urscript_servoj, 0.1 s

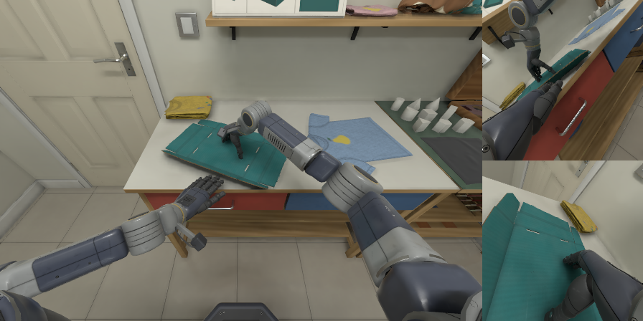R joints 3 72 -62 49 54 -59 5, 668 35 815, 2 1 -100, 82 57 2, 96, tips 15 -11 123, 21 106 124, 4 110 125, -13 107 122, -28 104 102. L joints 71 62 -116 127 12 -50 54, 416 110 776, 25 -12 -96, -87 41 -28, 29, tips 55 -104 74, 26 -144 97, 5 -153 102, -18 -145 97, -40 -123 85. Torso joints 452. Base. Head 0 46. Camera 110 0 1315, 70 0 -72, 0 -100 0
servoj([0.0604, 1.2498, -1.0831, 0.8623, 0.9501, -1.0376, 0.0886]) # right
rq_move(0) # right
set_thumb([0.015, -0.011, 0.123]) # right
set_index([0.021, 0.106, 0.124]) # right
set_middle([0.004, 0.110, 0.125]) # right
set_ring([-0.013, 0.107, 0.122]) # right
set_little([-0.028, 0.104, 0.102]) # right
servoj([1.2318, 1.0797, -2.0216, 2.2169, 0.2177, -0.8760, 0.9364]) # left
rq_move(177) # left
set_thumb([0.055, -0.104, 0.074]) # left
set_index([0.026, -0.144, 0.097]) # left
set_middle([0.005, -0.153, 0.102]) # left
set_ring([-0.018, -0.145, 0.097]) # left
set_little([-0.040, -0.123, 0.085]) # left
set_torso([0.452])
set_base([0.000, 0.000, 0.0000])
set_head([-0.0013, 0.7995])

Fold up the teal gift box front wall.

servoj([0.0488, 1.2388, -1.0862, 0.8302, 0.9599, -1.0316, 0.0674]) # right
set_thumb([0.015, -0.007, 0.123]) # right
set_middle([0.005, 0.112, 0.125]) # right
servoj([1.1816, 1.0761, -1.9812, 2.1764, 0.2438, -0.8780, 0.9316]) # left
rq_move(178) # left
set_index([0.026, -0.144, 0.096]) # left
set_middle([0.004, -0.153, 0.103]) # left
set_little([-0.040, -0.125, 0.084]) # left
set_head([-0.0008, 0.7970])
